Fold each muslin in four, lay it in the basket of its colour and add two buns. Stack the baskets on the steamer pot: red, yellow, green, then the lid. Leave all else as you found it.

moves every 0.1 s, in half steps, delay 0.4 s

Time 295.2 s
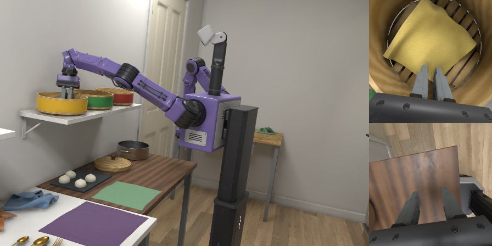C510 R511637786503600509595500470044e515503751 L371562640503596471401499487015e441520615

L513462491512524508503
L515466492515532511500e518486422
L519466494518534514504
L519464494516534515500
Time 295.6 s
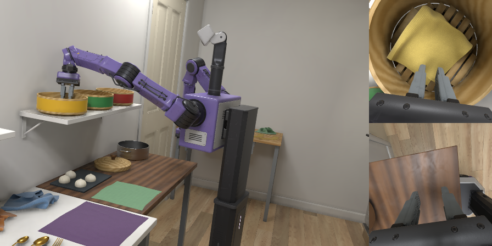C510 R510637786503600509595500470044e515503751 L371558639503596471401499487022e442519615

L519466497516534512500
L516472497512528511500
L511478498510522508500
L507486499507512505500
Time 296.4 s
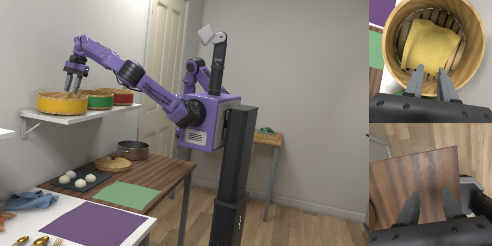C510 R511637786503600509595500470044e515503751 L377546637483598489403485520029e449516592

L501500499500502500503
L507498493500508500500
L516496488497516500503
L528492480497528500500
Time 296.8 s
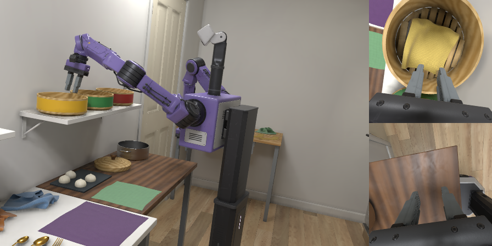C510 R510637786503600509595500470044e515503751 L377545637482598491404484522029e449516591

L538490477497536500503
L544488471497542500500
L546490470497544500503
L546490470496546501500e518530449
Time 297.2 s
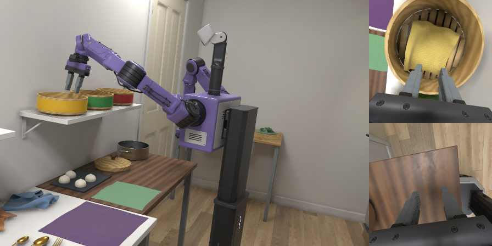C510 R510637786503600509595500470044e515503751 L378545635481598491405484528035e450516589

L544490471496546501503
L544492471496546501500
L546494470496544498503
L548496467496544498500
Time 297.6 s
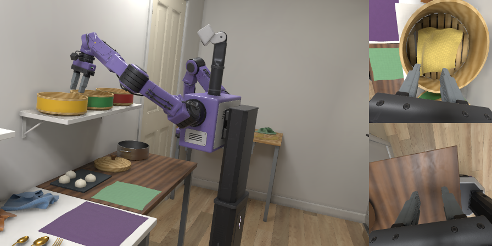C510 R511637786503600509595500470044e515503751 L387543630479598495418485554041e454520578

L551498465496544498503
L557500462496546501500
L560504459496546501504
L565508458494546503500
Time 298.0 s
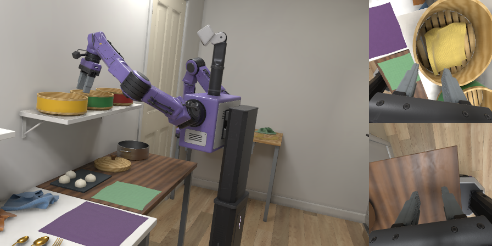C510 R511637786503600509595500470044e515504751 L394542625477597498433486573047e457525572

L566512457496544501503
L563516459494544500500
L559520463494544500503
L547526471496540501500
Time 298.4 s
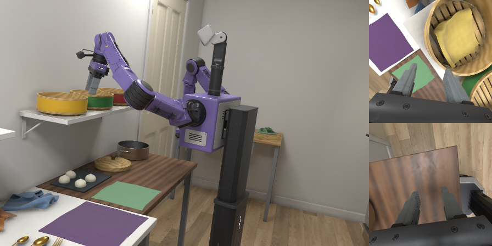C510 R511637786503600509595500470044e515504751 L404542619476597503456487589054e462532564

L537528478496532501500
L529532482496526501500
Re500498500 L528554483496524501500e534548478
L528588483494522503504e551568473
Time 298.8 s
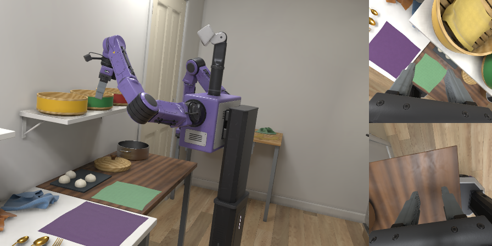C510 R511637786503600509595500470044e515504751 L415545612476597506482489598060e467542557

L522614486496520504500
L515626492496518504500
L507630499496518504500
L503630503496518504503e552594501
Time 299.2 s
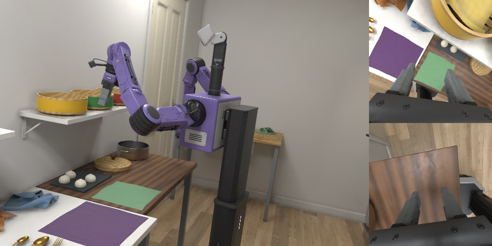C510 R510637786503600509595500470044e515504751 L420552609476597508499491600064e470552554

L503630503497518505500e558596510
L505628503497518505500e563598519
L505628503497518505500e565600528
L504628504497518505503e569590532
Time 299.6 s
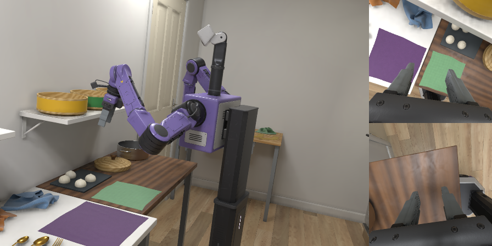C510 R511636786503600509595500470044e515504751 L423574607474596508510495599067e480567550

L495624515495518507500e559570530
L484618527497516508500e544540517
L471604545499512511500e517514507
L459590559502506514500e489494497
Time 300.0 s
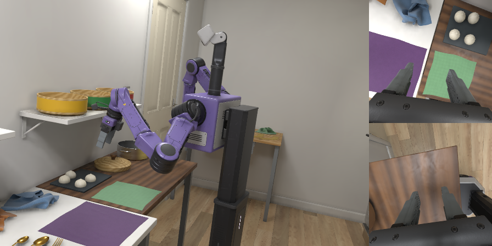C510 R511637786502600509595500470044e515503751 L423597608472596509522497598070e491585553

L448574568505502517500
L444564575505500517500
L441560578505498517500e442508520
L442556579505498517500e442516528
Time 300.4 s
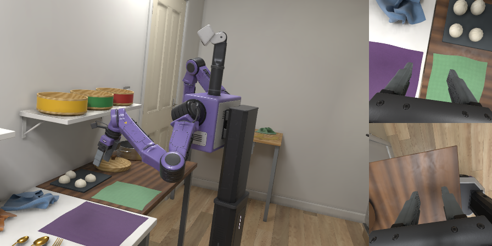C510 R511637786502600509595500470044e515504751 L420617613469594511530499595070e499594557

L456540559e448496511
L476520530502500509500e453454486
Le456416467
L497498497501500501500e458400465
